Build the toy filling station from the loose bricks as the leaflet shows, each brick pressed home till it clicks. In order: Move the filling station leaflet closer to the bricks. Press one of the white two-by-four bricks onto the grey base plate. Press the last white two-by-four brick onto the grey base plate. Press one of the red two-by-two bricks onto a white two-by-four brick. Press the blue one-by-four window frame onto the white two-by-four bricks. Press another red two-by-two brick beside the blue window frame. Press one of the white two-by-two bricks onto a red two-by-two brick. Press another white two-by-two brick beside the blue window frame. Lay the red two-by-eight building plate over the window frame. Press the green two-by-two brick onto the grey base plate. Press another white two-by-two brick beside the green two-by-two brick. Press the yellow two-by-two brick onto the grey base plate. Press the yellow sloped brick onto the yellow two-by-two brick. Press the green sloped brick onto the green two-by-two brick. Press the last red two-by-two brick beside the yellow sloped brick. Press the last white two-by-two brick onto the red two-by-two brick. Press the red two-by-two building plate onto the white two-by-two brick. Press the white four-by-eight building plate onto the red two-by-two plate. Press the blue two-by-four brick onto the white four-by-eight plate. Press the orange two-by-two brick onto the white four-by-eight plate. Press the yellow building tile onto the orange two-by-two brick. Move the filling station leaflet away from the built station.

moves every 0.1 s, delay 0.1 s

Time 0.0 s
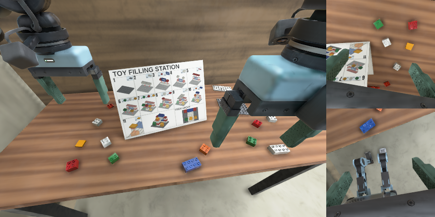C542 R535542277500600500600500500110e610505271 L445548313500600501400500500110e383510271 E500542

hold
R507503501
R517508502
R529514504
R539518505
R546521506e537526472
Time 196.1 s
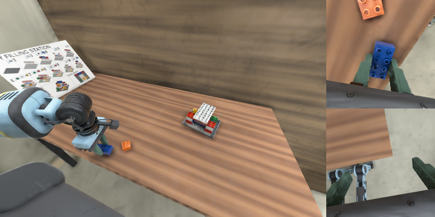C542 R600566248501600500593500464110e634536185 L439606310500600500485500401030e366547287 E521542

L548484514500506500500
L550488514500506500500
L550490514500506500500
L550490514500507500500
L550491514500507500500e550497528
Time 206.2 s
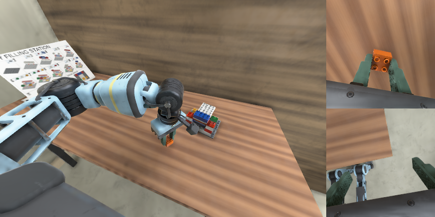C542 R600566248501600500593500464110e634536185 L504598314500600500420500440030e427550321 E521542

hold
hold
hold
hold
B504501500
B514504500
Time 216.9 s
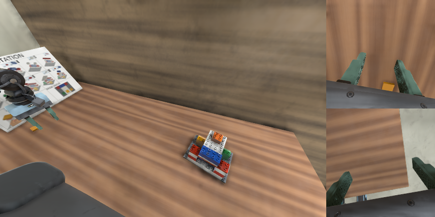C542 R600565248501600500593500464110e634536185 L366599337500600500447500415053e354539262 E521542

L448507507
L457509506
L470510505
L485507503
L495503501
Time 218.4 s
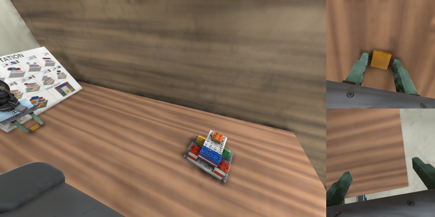C542 R600565248501600500593500464110e634536185 L341611341500600500448500415044e355541267 E521542

hold
L500500500500500500460
L500500500500500500460
L500500500500500500460
L500500500500500500469
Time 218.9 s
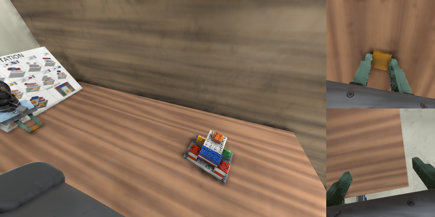C542 R600565248501600500593500464110e634536185 L341611341500600500448500415031e355541267 E521542

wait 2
L506494499
L514489498
L529488496
L544490494499501500500e496500490
L552492493
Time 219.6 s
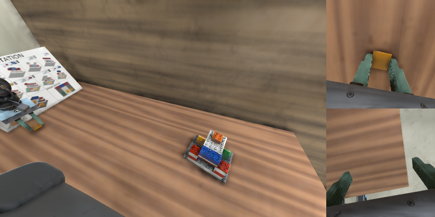C542 R600565248501600500593500464110e634536185 L347608340500600501448501415030e354539264 E521542

L554493493
L555493492
L554493493500501500500
L555493492
L555493493
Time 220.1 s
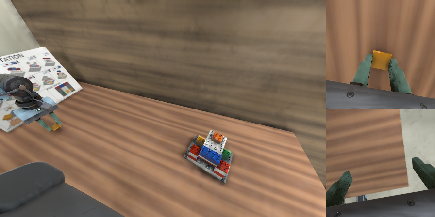C542 R600565248501600500593500464110e634536185 L376604336500600500447500415030e354539263 E521542

L554493493
L554493493
L554493493500501500500
L555493492
L554493493
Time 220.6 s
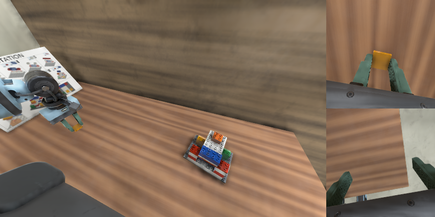C542 R600565248501600500593500464110e634536185 L405600332500600501446500416030e357541272 E521542

L554493493
L554494493499501500500e521504535
L555493493e526503537
L554492493
L554494492
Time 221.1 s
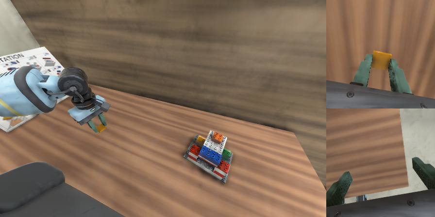C542 R600565248501600500593499464110e634536185 L435596328500600500445500416030e368545290 E521542

L554493493
L555493493500501500500
L555493493e544500532
L554493492e548498529
L554493492e548498525
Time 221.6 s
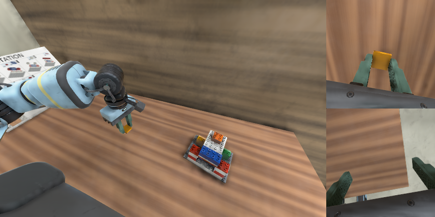C542 R600565248501600500593499464110e634536185 L464593324499600500445500417030e390547309 E521542

L555493492500501499500
L555493493
L554493493501501500500
L554493493
L555493492
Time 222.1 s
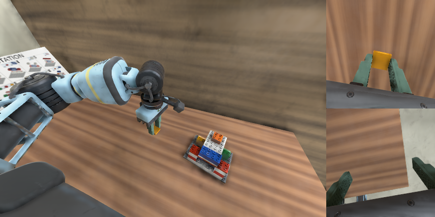C542 R600566248501600500593499464110e634536185 L493589320500600500444500417030e418546320 E521542

L555493492
L554493492500501499500
L553493492
L554493492
L555494493500501500500
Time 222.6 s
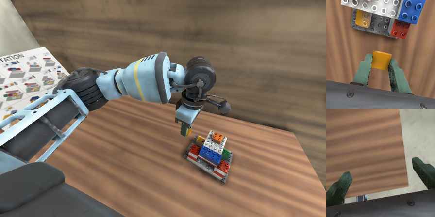C542 R600566248501600500593499464110e634536185 L522585316500600500443500418030e447544320 E521542

L553496493
L543500494
L531503496
L516503498
L505501500
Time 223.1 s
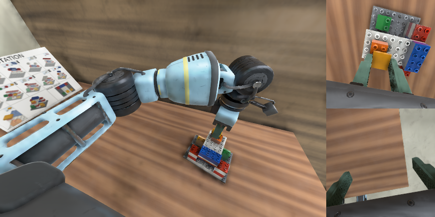C542 R600566248501600500593500464110e634536185 L547584312499600500442499418030e472541312 E521542

hold
hold
L501504500501500500500
L501507500
L500507500501500500500
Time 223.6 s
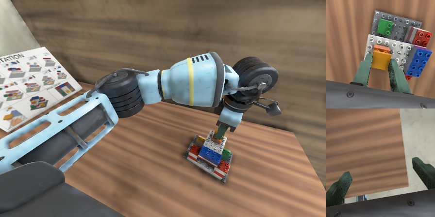C542 R600566248501600500593500464110e634536185 L548585312500600501442500418030e473541312 E521542

L500505500
L500503500
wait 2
L500505500
L499509500499500501500
L499513500
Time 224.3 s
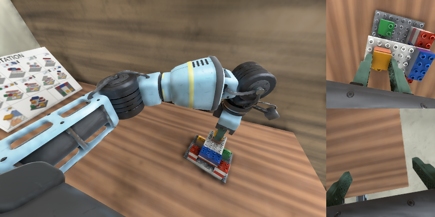C542 R600566248501600500593500464110e634536185 L549587312500600502442501418030e473542312 E521542

L499515500
L499513500
hold
L499513500500500502500
hold
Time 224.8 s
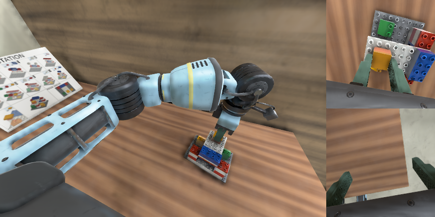C542 R600566248501600500593500464110e634536185 L549588313500600501442501418030e473543312 E521542

L499512500
L499507500500500501500
L500502500500500500510
L500501500
L500500500
hold
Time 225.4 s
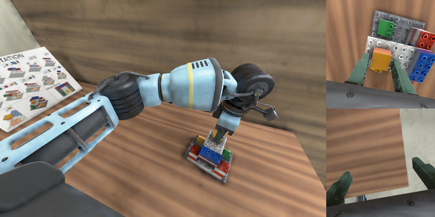C542 R600566248500600500593500464110e634536185 L548588312500600501442501418040e473543312 E521542

hold
hold
L500487500500500500510
L498473500500499500500
L486465501500496498500
L473465502499491496500e469476513
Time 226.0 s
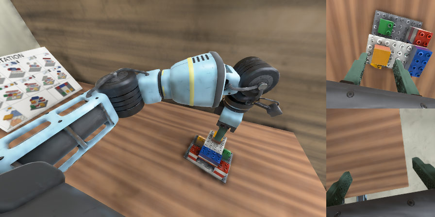C542 R600566248501600500593500464110e634536185 L548583312500600501443501418050e473540312 E521542

L459472503499488495500e453477517
L451481503498487495500e443489517
L447488503498486494500
L447489504498485494500
L446490504498485494500
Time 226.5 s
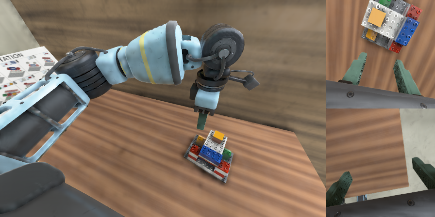C542 R600565248500600500593500464110e634535185 L527569313509600500461504408050e448531320 E521542

L446491504498486494500
L446491504498486494500
L445491504498485494500
L446491504497486495500e438501484
L446491504497486495500
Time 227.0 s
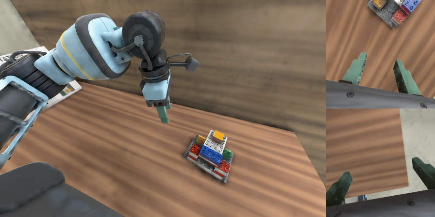C542 R600565248500600500593500464110e634535185 L498563315521598502488504401050e414534319 E521542

L446491504498486494500
L446492504498486494500
L447490504498486494500
L446490504498486494500
L446490504498486494500
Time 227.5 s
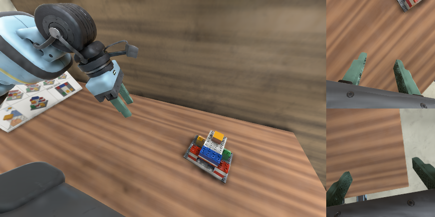C542 R600566248500600500593500464110e634536185 L469559318532595505515500401050e382537304 E521542

L446490504498486494500
L446491504498486495500
L446491505498486495500
L446490505498485494500
L446490505498485494500
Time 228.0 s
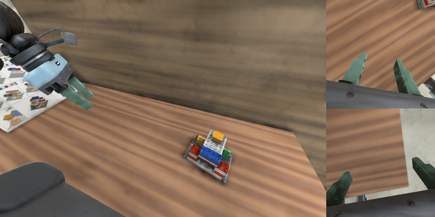C542 R600566248500600500593500464110e634536185 L440554320540591511540494408050e360538278 E521542

L446490504499486494500e484502456
L447490504499486494500e489504462
L446491505498486494500
L446491505498486494500
L445490505498486494500
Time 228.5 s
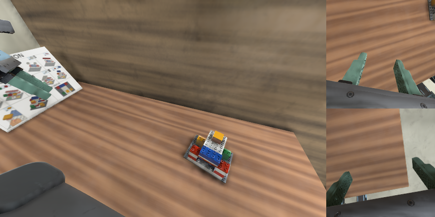C542 R600565248500600500593500464110e634536185 L411548322546586520561485423050e352539254 E521542

L446490505498486494500e497502480
L446491505498485495500e498504485
L445491505499485495500
L445491505498486494500
L446490505498486494500
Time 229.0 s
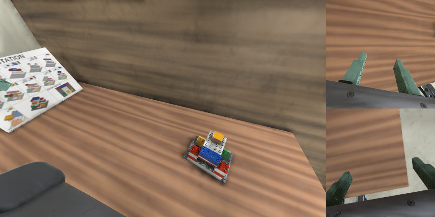C542 R600567248501600500593500464110e634536185 L381544325549582530578475442050e350541245 E521542

L447490506499486494500e501499504
L445491505498486495500e501497510
L446491505498486495500e501492513
L446490506499485494500e501483512
L449492506498486494500e504479513
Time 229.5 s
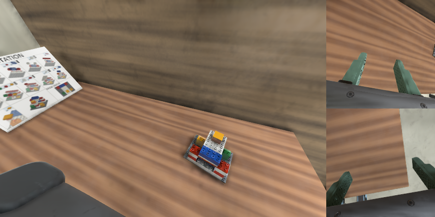C542 R600565248501600500593500464110e634536185 L352538328549577540586464465050e351537247 E521542

L452492505499488495500e505481521
L464495505499490497500
L479498504499494498500
L487498503499496499500
L489498502500497499500
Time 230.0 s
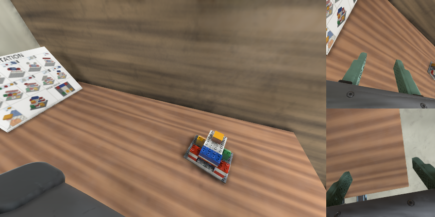C542 R600565248501600500593500464110e634536185 L330534329546574548588456483050e353530256 E521542

L490499501500497499500
L489500501500497499500
L489500501499497499500
L489500501499497499500
L489499501500497499500
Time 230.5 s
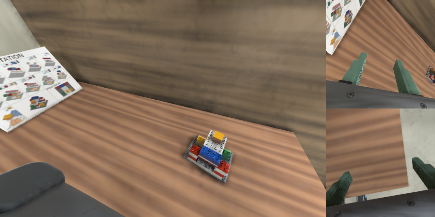C542 R600565248501600500593500464110e634536185 L324533330545574550588454488050e355526261 E521542

L492498501
hold
hold
hold
hold
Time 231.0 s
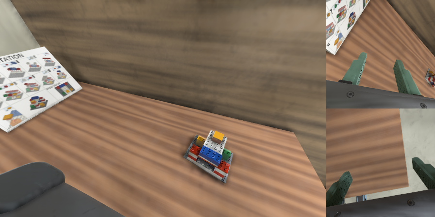C542 R600565248501600500593500464110e634536185 L321532331545573551588453490050e357521264 E521542

B499502499
B498505498
B497509495
B497514493
B496518491
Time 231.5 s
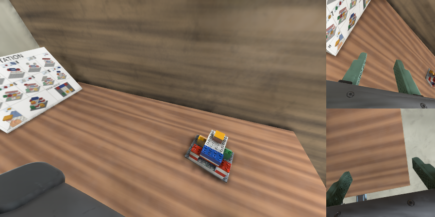C542 R600565248500600500593500464110e635536185 L321532331545573551588453490050e358521264 E521542

B495522490
B493525488
B493528486
B492531484
B492534483
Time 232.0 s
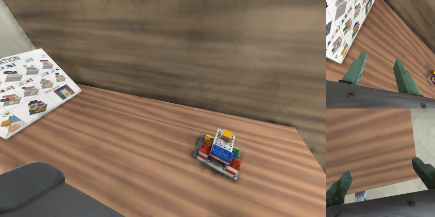C542 R600565248500600500593500464110e636536186 L321532331545573551588453490050e358521263 E521542

B491536483
B491537482
B491537481
B491538481
B490539481
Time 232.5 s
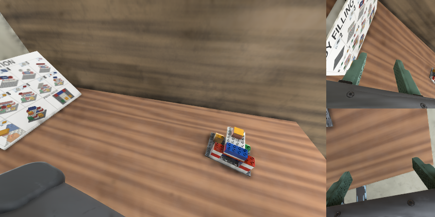C542 R600565248500600500593500464110e636536186 L321532331545573551588453490050e359521263 E521542

B490538481
B491537482
B492536483
B492534483
B492531484
